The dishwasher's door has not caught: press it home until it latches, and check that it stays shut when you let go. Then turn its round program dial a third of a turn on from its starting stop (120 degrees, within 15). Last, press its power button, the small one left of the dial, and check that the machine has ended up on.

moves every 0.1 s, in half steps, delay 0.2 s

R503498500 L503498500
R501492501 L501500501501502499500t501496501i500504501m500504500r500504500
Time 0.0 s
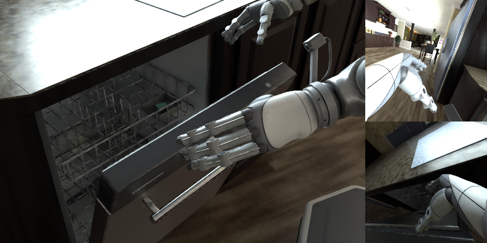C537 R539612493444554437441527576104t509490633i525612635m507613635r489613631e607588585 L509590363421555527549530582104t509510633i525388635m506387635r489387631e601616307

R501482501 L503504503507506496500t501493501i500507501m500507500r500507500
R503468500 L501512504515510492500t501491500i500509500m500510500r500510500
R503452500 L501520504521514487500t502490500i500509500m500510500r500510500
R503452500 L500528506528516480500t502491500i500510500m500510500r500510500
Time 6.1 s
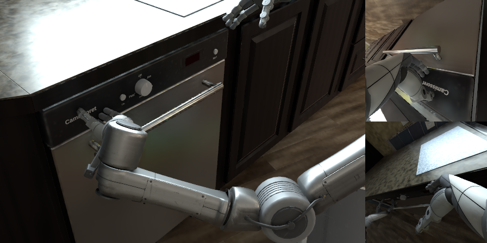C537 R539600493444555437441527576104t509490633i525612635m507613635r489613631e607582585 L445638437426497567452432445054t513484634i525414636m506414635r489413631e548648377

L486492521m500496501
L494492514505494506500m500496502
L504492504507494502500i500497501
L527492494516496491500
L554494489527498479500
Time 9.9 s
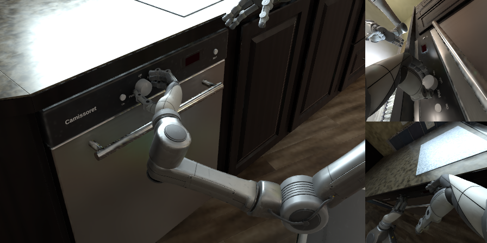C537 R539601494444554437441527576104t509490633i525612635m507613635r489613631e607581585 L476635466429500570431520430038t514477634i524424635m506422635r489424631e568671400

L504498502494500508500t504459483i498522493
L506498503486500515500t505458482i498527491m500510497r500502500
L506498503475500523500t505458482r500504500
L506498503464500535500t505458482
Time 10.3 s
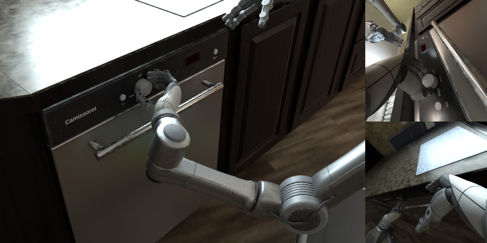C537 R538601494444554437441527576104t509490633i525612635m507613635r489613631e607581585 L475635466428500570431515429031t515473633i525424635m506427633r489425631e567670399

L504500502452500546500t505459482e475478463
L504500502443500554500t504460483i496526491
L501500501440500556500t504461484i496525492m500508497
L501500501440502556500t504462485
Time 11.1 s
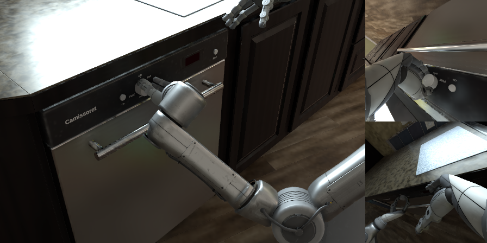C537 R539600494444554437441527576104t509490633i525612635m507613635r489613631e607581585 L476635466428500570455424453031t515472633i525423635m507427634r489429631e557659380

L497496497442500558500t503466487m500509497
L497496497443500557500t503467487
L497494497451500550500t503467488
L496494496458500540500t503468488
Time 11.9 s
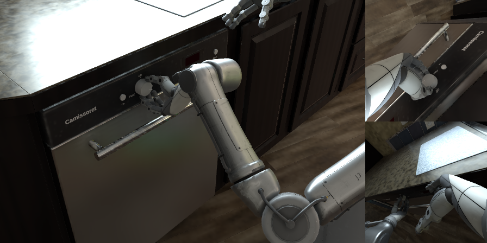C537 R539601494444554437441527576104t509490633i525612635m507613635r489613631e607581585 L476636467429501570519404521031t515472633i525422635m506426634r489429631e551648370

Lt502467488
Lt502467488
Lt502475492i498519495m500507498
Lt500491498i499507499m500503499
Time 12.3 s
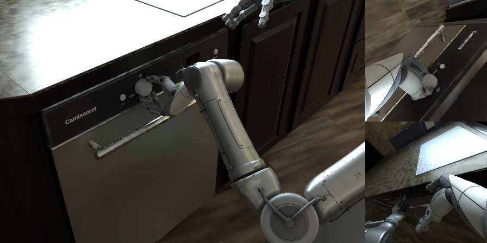C537 R539601494444554437441527576104t509490633i525612635m507613635r489613631e607581585 L476636467429501570522405523032t515472634i524422636m506426635r489429631e551648370

L497490494t500501500i501500500m500499500e501504504
L499490493i501500500r500499500e503506506
L500492492i500500499r500498500e501502501
L506494486t500501500m501501500r500498500
L513494475500498500500t500503500i500498500m501499500r500496500
L514496453494496497500t499508500i500494500m501495499r500492500
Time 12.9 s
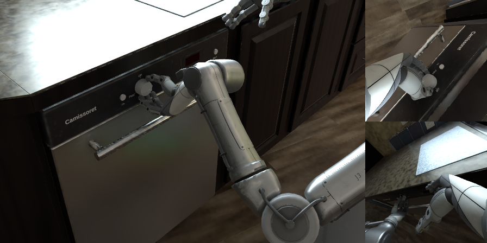C537 R538601494444554437441527576104t509490633i525612635m507613635r489613631e607581585 L476636466429500570522405523036t515473634i525420635m506423635r489427631e551649369

L508498437488496492500t499509500i500493500m500492499r500490500
L489500440484494488500t499506500i500497500m500494500
L471500453481492488500i500501500m500499500
L469500471483492491500
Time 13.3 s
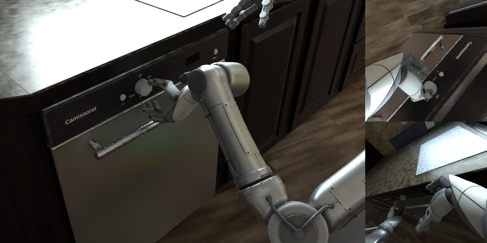C537 R539601493444554437441527576104t509490633i525612635m507613635r489613631e607581585 L478636455427507568518406529051t513481634i525414635m506416635r489418631e552645361

L477498489489494494500i500502500m500501500
L489498497
hold
Lt500499500
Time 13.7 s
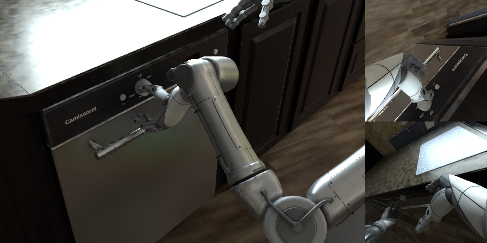C537 R538601494444554437441527576104t509490633i525612635m507613635r489613631e607581585 L472636450425518563511409539051t513483634i525416635m507416635r489416631e548640362

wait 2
Lt502490501i501488500m500495502r500499500
Lt506466498i502465495m500475503r499487501
Lt511441488i503443480m499449496r497463497
Lt515428468i502450475m498435480r494445486
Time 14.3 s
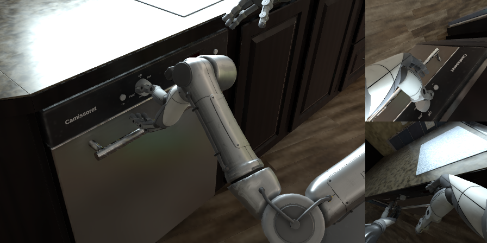C537 R539601494444554437441527576104t509490633i525612635m507613635r489613631e607581585 L472637449425518563511409540050t514476634i525408636m507412636r489415631e548640362

Lt512447468i501473482m498454479r494447475
Lt506473479i501490491
Lt501496496i501493493m500490491r498492493
Lt499503502i497506506m500502502r500503503
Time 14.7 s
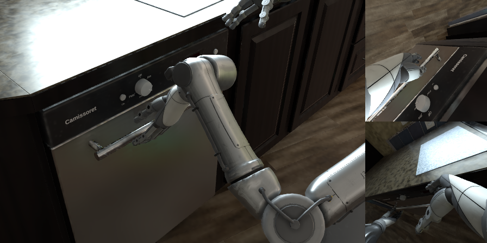C537 R539601494444554437441527576104t509490633i525612635m507613635r489613631e607581585 L472637449425518563511409539037t529400606i528352612m505343619r482352613e548640362

Lt497516502i490539525m499547520r501524515
Lt495532494i490574530m500598504r504578513
Lt494547483i496586514m502599461r507600474
L503498500499500499500i499556501m503557450r506572446
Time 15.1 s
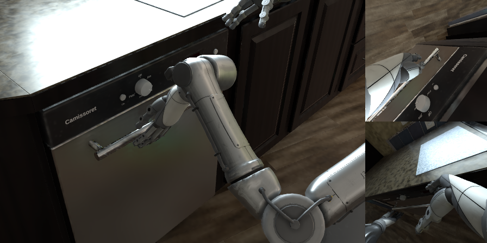C537 R539601494444554437441527576104t509490633i525612635m507613635r489613631e607581585 L472637449425518563511409539017t528406605i521374628m504373634r482366622e548640362

Lt498520486i501526497r503525452
L503498500500500500500t500504492i500505499m501503491r501503480
Lt500502497i500504499m500501494r500500494
L500496500t500502499i500506498m500500495
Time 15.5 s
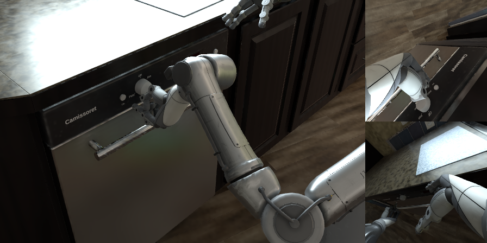C537 R539601494444554437441527576104t509490633i525612635m507613635r489613631e607581585 L472637449425519563510409540000t523450588i518443636m507453586r489456575e548640362

L497498506
L491498511m500499499
L482498519
L477496526
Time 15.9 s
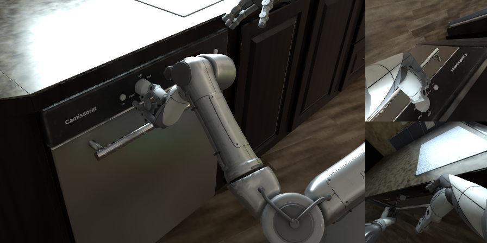C537 R539601494444554437441527576104t509490633i525612635m507613635r489613631e607581585 L471637450425519563510409540000t523452586i519448634m507453581r489456571e548640364

L479498524
L484498518
L488496514
L491496511
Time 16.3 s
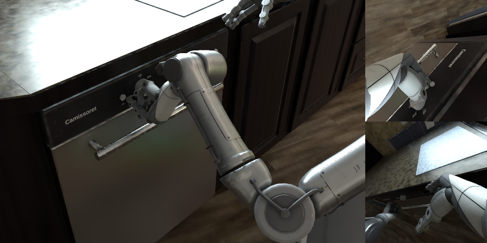C537 R538601494444554437441527576104t509490633i525612635m507613635r489613631e607581585 L466637455425519563510409540000t523452586i519449634m507453581r489456571e545638369

L492498510
L494498508i500499500
hold
Li500498501
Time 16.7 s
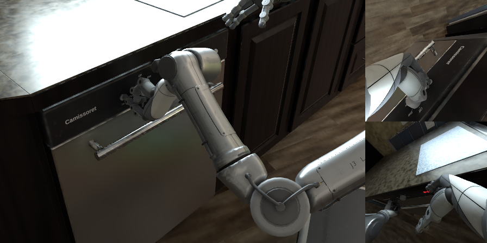C537 R539600493444554437441527576104t509490633i525612635m507613635r489613631e607581585 L464637457425519563510409540000t523452587i519449634m507453581r489456571e544638371

Li499496502
Li500498501
L497498506i500499500
L503500500
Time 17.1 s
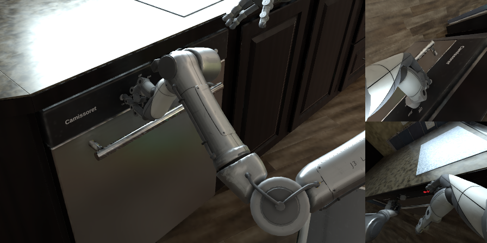C537 R539600493444554437441527576104t509490633i525612635m507613635r489613631e607581585 L464636457425519563510409540000t523452587i519449634m507453581r489456571e544638371

L509498492e506508495
L525496477i499498501e514512479
L542496462i500500501
L555496448
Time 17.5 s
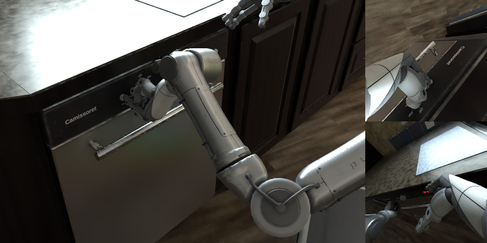C537 R538601494444554437441527576104t509490633i525612635m507613635r489613631e607581585 L465637456425519563510409540000t523452587i519448634m507453581r489456571e545639369

L561498442
L557498446i500501500
R501498501 L549500456i499500500
L536500468
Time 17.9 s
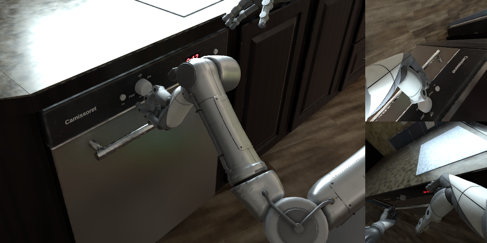C537 R539601493444554437441527576104t509490633i525612635m507613635r489613631e607581585 L477636445425519563510409540000t523452587i519448634m507453581r489456571e552640356

L522498480
Li500498501
L504498499i500498501
hold
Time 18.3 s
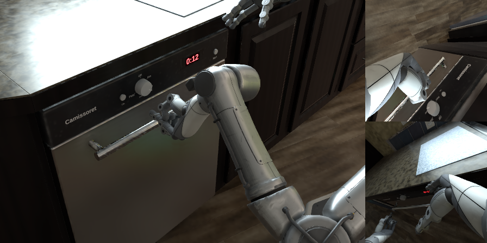C537 R538600494444554437441527576104t509490633i525612635m507613635r489613631e607581585 L483636438425519563510409540000t522452587i519450634m507453581r489456571e556640350

hold
hold
Lt499499509i499490503m500500504r500500501
Lt496508531i499470505m499498521r500502514
L501498499t490533545i503453503m498476544r499492540
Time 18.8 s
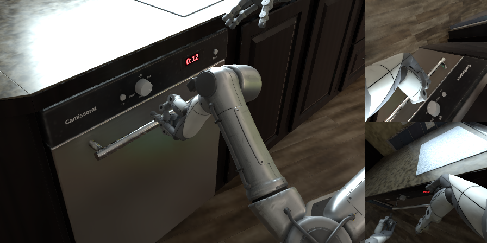C537 R538600494444554437441527576104t509490633i525612635m507613635r489613631e607581585 L483636438425519563510409540000t522452589i519446635m507453582r489456572e556640350

Lt488552534i505457499m500443546r498452556
Lt491545514i506469496m501441528r499433541
Lt496527500i504483496m502466509r501445515
Lm501485500
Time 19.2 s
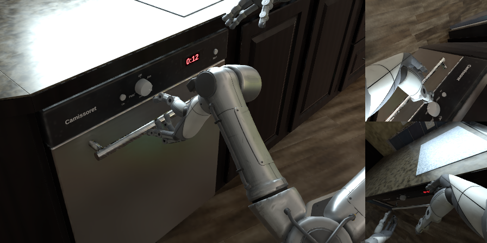C537 R538600494444554437441527576104t509490633i525612635m507613635r489613631e607581585 L483637438425519563510409540085t510499635i523396637m506402635r487414632e556640350

Lr501491499
Lr500496499
hold
hold
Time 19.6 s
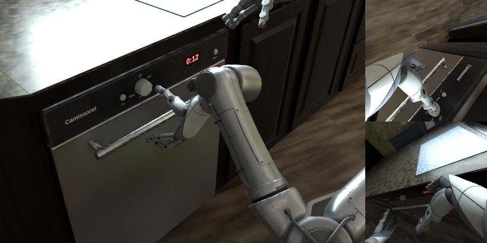C537 R538600494444554437441527576104t509490633i525612635m507613635r489613631e607581585 L483637438425519563510409540104t509510633i525388635m507388635r489387632e556640350

hold
hold
hold
hold
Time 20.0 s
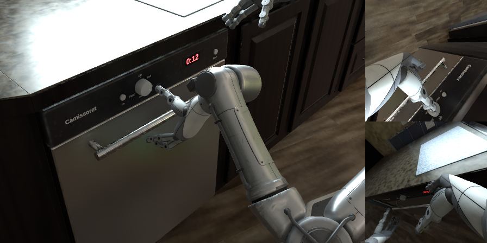C537 R538600494444554437441527576104t509490633i525612635m507613635r489613631e607581585 L483637438425519563510409540104t509510633i525388635m507387635r489387631e556640350

hold
hold
hold
hold
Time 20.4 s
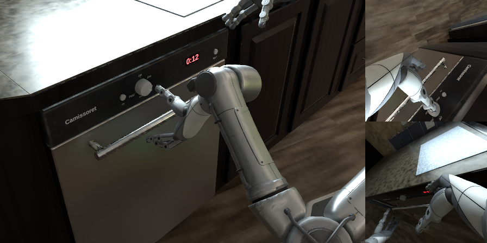C537 R538600494444554437441527576104t509490633i525612635m507613635r489613631e607581585 L483637438425519563510409540104t509510633i525388635m507387635r489387631e556640350

done
